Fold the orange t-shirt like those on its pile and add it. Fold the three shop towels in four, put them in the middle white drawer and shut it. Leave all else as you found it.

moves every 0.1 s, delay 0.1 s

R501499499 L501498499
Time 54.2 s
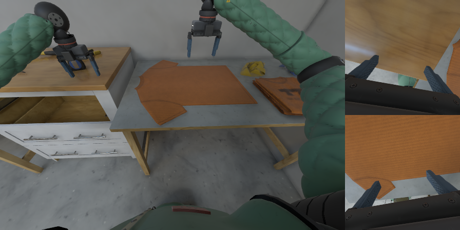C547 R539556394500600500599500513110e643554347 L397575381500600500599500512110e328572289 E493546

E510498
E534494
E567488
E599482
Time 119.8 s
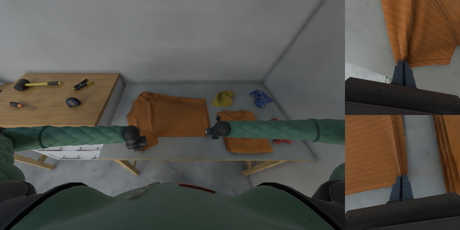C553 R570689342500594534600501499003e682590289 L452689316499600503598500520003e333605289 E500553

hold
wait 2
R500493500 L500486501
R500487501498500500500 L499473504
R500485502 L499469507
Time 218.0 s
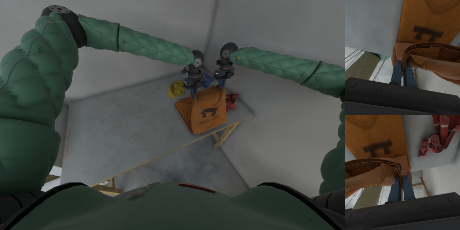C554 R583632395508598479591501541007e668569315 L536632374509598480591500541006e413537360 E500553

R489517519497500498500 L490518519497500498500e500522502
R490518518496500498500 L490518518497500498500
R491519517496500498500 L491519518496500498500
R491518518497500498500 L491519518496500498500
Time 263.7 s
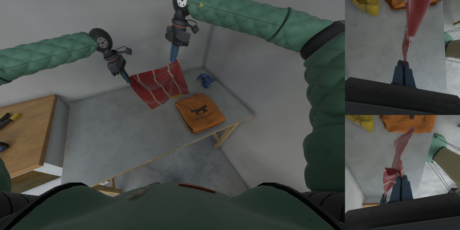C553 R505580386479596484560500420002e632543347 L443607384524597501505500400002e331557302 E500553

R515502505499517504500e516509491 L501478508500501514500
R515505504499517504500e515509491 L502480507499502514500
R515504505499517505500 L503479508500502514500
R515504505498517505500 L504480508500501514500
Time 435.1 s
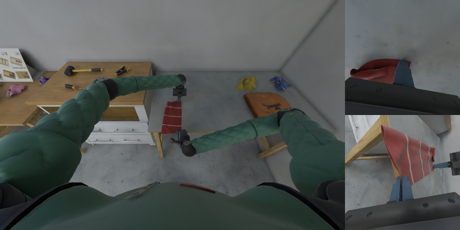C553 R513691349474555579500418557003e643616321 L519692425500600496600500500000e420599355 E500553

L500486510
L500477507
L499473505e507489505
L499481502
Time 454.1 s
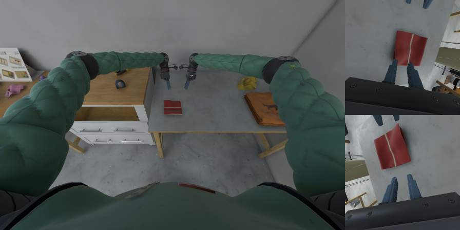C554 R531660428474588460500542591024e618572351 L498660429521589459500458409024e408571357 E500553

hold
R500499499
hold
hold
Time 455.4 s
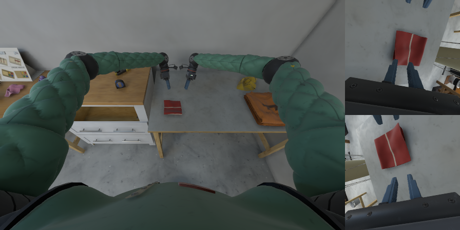C554 R532660428474588460501542591024e618572352 L498660429521589459500458409024e408571358 E500553

B500472501
R504499499500500501500 B500465501
R503499499 B500458500
B500451500
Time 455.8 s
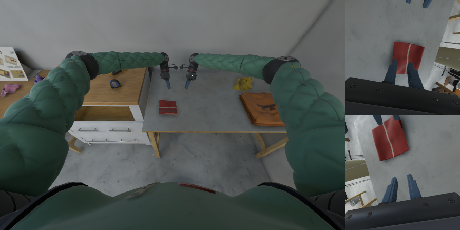C554 R532660428474588459500542591024e617573352 L499660429521589459500458409024e407571358 E500553

B500447501
B500445501
B500444501
B500444500
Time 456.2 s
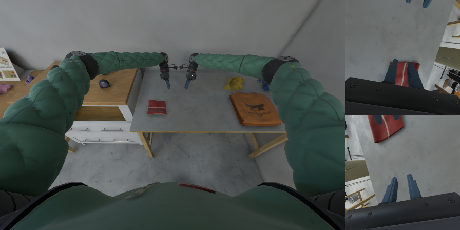C554 R531660429474588459500542591024e615573352 L498660429521589459500458409024e405571358 E500553

B500444500
B500450501
B500454500
B500461500
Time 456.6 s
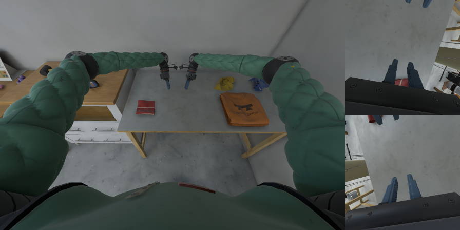C554 R531660429474588459500542591024e614573352 L497660429521589459500458409024e404571358 E500553

B500468500
B500476500
B500486500
B500494500
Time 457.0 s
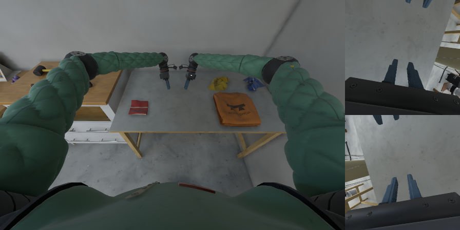C554 R530660429474588459500542591024e615573352 L497660429521589459500458409024e405571357 E500553

hold
hold
hold
hold
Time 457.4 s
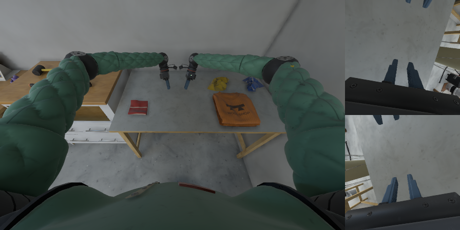C554 R531660428474588459500542591024e618573352 L498660429521589459500458409024e408571357 E500553

R513498505504495498500 L501498498
R524498512508490496504
R528498515510487495500
R527500514510487494500e490496505
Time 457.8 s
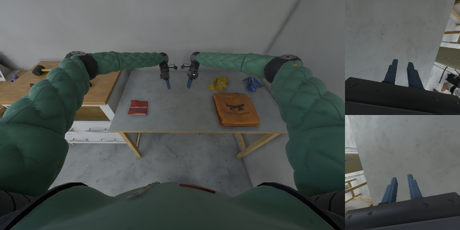C554 R538660432481591464493535593028e618571351 L498660428521589459500458409024e407570358 E500553

R527500514511488494500e492495505
R527499515511488494500e494497503
R528500515510487494500e493500503
R528500514510487494500e495500502
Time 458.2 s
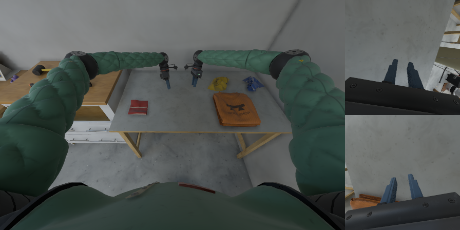C554 R550660439495597476477522595028e621566351 L498659428521589459500458409024e407570358 E500553

R527501514510488495503e496501502
R527502514511488495500e497501502
R525501513510488494500
R526501513510488494500
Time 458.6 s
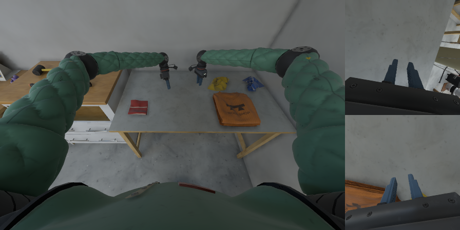C554 R562662446505599491461510591031e624563349 L498660428521589459500458409024e407571357 E500553

R525502513510488495497
R525502513510487495500
R526503513508486496500e499506500
R525505513505486497500e495509502
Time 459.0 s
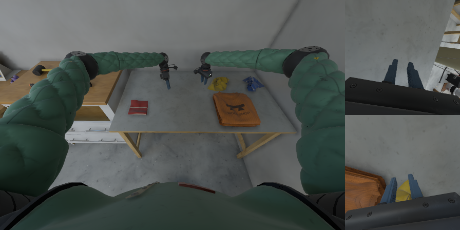C554 R574664452513599507444502583028e629562347 L498660428521589459500458409024e407571358 E500553

R525507513503484498500e495513501
R524510512502483499500e495518501 L498499499
R525512513502484499500e493520502
R524515512501484499505e489520504
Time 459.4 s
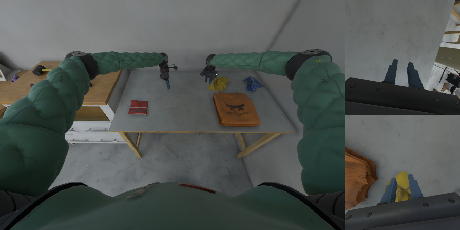C554 R585668458512598514426500567028e632563345 L497660428521589459500458409024e407571358 E500553

R524516512501483499500
R522515511502484499500
R514508506501491499497
hold
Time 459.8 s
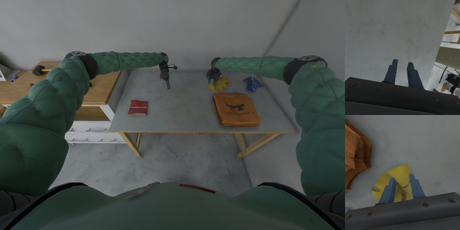C554 R595676464510598518412500548033e633569344 L497660428521589459500458409024e407571357 E500553

R498497499501500500500
hold
hold
hold
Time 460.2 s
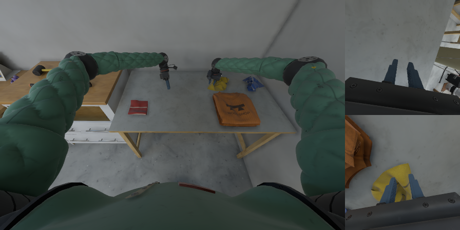C554 R595676464510598518412500548030e633569344 L497660428521589459500458409024e407571358 E500553

hold
hold
R499497499
R500496499
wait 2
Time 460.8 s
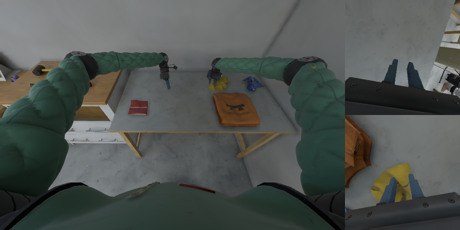C554 R595675464510598518412500548030e633569344 L497660428521589459500458409024e407571357 E500553

hold
R501508502500499500500
R504517505500498500500
R505521506500497500500
R505520506
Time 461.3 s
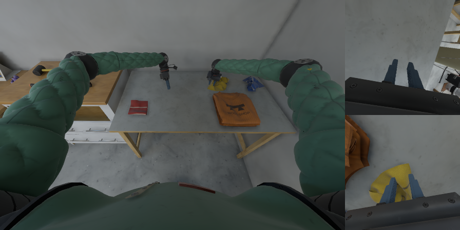C554 R596680466509598518411500546030e631573345 L497660429521589459500458409024e407571358 E500553

R503516504
R501511501
R500508500
R499508499500499500503e476516509
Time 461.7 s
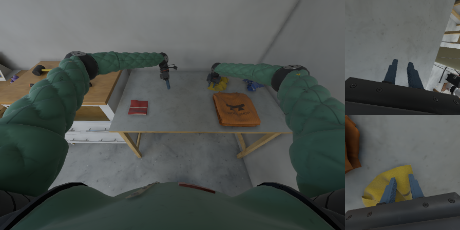C554 R598688468509598518411500545030e627579345 L497660428521589459500458409024e407571357 E500553

R500507499500499500503e477515508
R500504500501500499503
R499503498500500499496
R499500498500500500500
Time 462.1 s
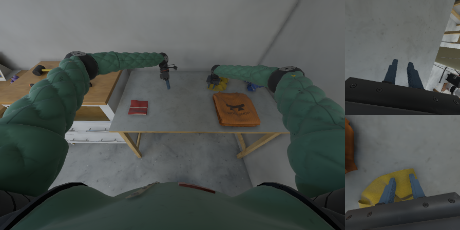C554 R598692468509598519410500544033e625581346 L497660428521589459500458409024e407571358 E500553

hold
R499500498500500500494
hold
R499500498500500500496
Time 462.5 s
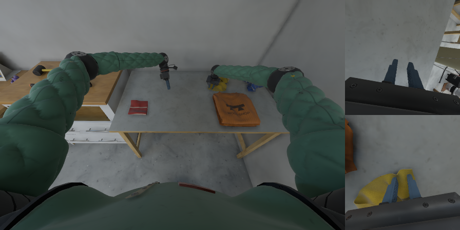C554 R598692468509598519410500544023e625581347 L497660429521589459500458409024e407571358 E500553

hold
R500500498500500500494
hold
hold
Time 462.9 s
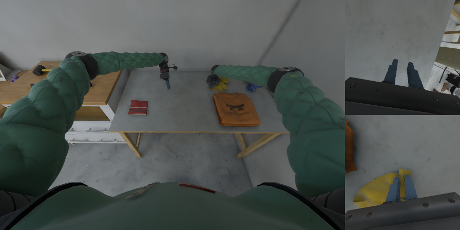C554 R598692468508598519410499544013e625581347 L497660429521589459500458409024e407571358 E500553

R499500499500500499496
hold
hold
R500500498
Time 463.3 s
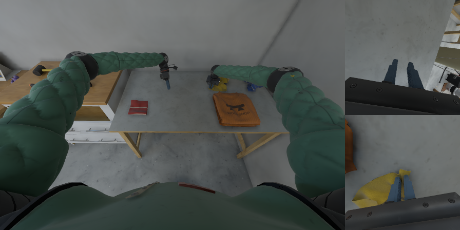C554 R598692468509598519410500544008e625581347 L497660429521589459500458409024e407571358 E500553

R500500498500500500497
hold
R500500498500500500504
hold
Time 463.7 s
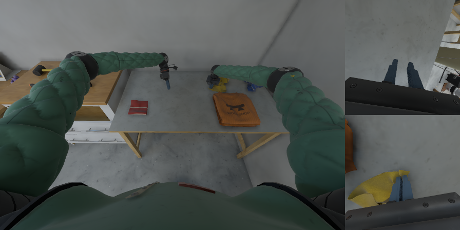C554 R598692468509598519410500544003e625581347 L497660429521589459500458409024e407571358 E500553

R500500498500500500495
hold
hold
hold
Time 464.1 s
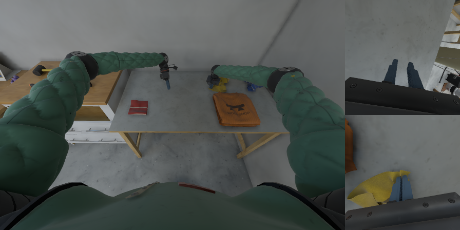C554 R598692468508598519410499544002e625581347 L497660429521589459500458409024e407571358 E500553

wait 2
R496479498 L493494496500500500504
R492459498500501499500 L486490492500500500506
R489448499500503500500e496481505 L483487490502499498500
R487449498500506500500e492480507 L482487489505499496500
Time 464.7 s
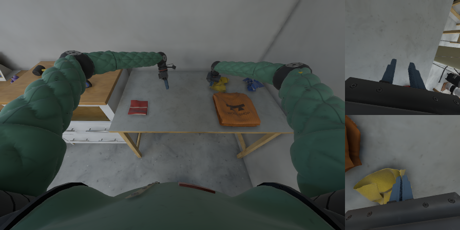C554 R596681468509598519411500545002e628576345 L494658426521589459500458409030e403569356 E500553

R485452498501510501500e490483508 L481487490508498494500
R482455499501514502500 L480487489511497492500
R482458498500516502500 L480487489512496491500
R480459497500516502500 L480486488513496491506e461500480
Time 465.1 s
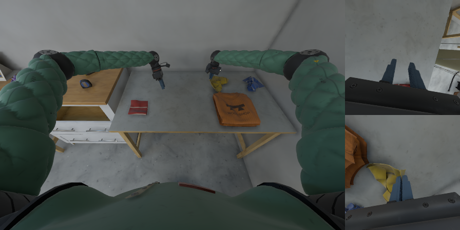C554 R590662468510598518420497559002e631564346 L486652423531591472500471404030e386566350 E500553

R479460497501516502500 L480486487513497491500e462500478
R477460496501517502500 L479485487513497490503e461503475
R477462496501516502500e481488511 L480487487512496491500
R476463496501516502500e479487511 L480487487512496491500
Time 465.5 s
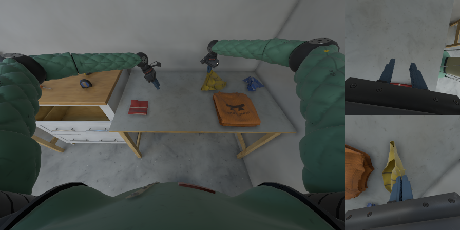C554 R581645467511598517437494577002e631555347 L478647418544589492503490401035e366563339 E500553

R476463496501516502500 L481488487513497490500
R477467494500516502500 L482490487512497491500
R477467495501517503500 L484490488508496492500
R477467495502516504500 L486491488503496492500
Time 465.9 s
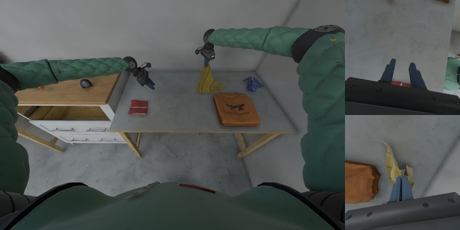C554 R571630466512598515457491590002e628547349 L470642413556583510508507401033e350565325 E500553

R476468493502516504500e484489506 L486492488501497492504
R476468491502516504500 L486491488500497492500
R476467490502515504500 L487492488499497492500
R475469488502516504500 L486492488499497492497
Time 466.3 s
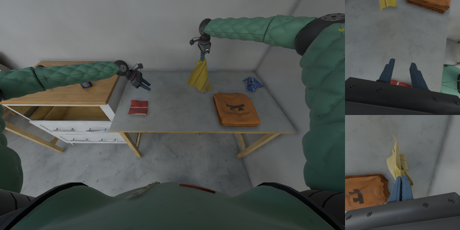C554 R560617463510598516481486597002e626540349 L463639408564575514514507401037e340567314 E500553

R475470488502516504500 L488493488500497493500
R475472487502515504500e484490506 L489493489500497493500
R475472487503516504500 L489494489499497492500
R476474486502515504500 L490493489499497492500
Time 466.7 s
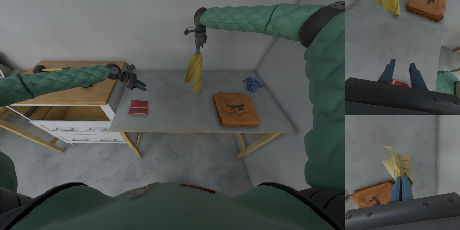C554 R549604458509598518505482598002e624533349 L458637404572568517519504402034e334570305 E500553

R476476485502515504500 L490495489499497493500e493506488
R478479486502516504500 L491495491500497493500
R477481485502516504500 L493495492500497493500
R478482485501516504500e483495507 L493495492500496494500
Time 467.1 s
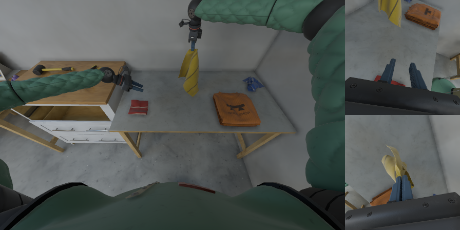C554 R538595452507598519529480593002e622528349 L453635400578559520524501403034e329572297 E500553

R479484485499516504500e482495507 L494496492501496495500
R480485484498516505500e483497507 L493496492502496495500
R481486483498515505500 L494496492502497495500
R481486483498515505500 L495496493502497496500
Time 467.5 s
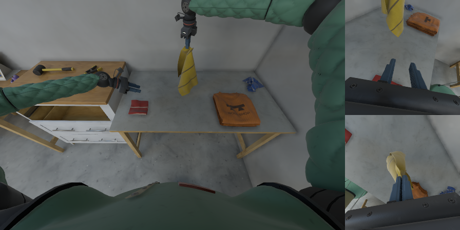C554 R528589446505599516552483584002e619524350 L450634397581553525530501404034e326574290 E500553

R482487482498515505500 L496496494502497496500
R482487482498516505500 L496496493501497496500
R482488481498516505500 L495497493501496496500
R482490480498516505500e488497504 L496496494502496496500
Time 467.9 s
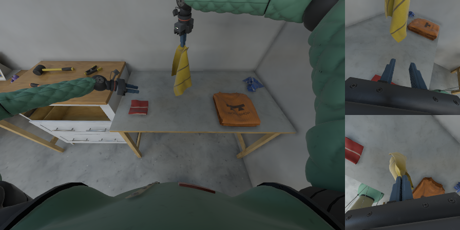C553 R520583439502599513571490570002e617521350 L447633395583547530534501406034e323575284 E500553

R483491480498515505500 L497497494502496495500
R484491479498515504500 L497497495502497495500
R484493479498516504500 L498498495502497496500
R485495480498515505500 L500498495501497496500
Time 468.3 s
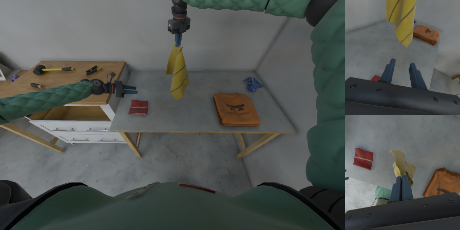C553 R512580431498599510586496551002e616518350 L445632393584540536539501408034e321577279 E500553

R491497487499509503500
R498498495 L501498499
hold
L501499499
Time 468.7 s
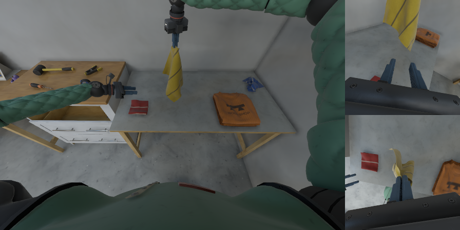C553 R508580427496599509591500542002e616518350 L445632392584538538541500409034e321579277 E500553

hold
hold
R502498498 L502498498
R503499498 L503498498
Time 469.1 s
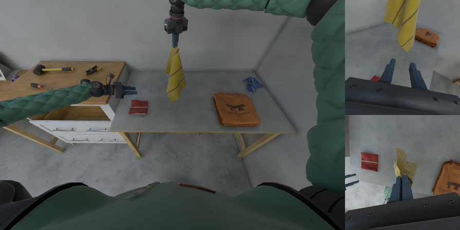C553 R508580427496599509591500542002e616518350 L445632392584538538541500409034e320579276 E500553

R503499498 L503498499
hold
R502498499
hold
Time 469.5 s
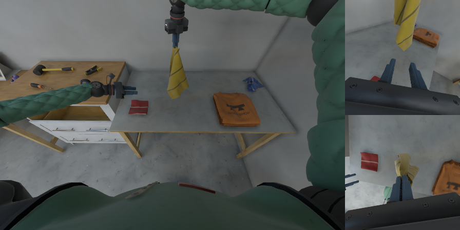C553 R509580427496599509591500542002e617518350 L446632392584538538541500409034e321579277 E500553

hold
hold
hold
hold
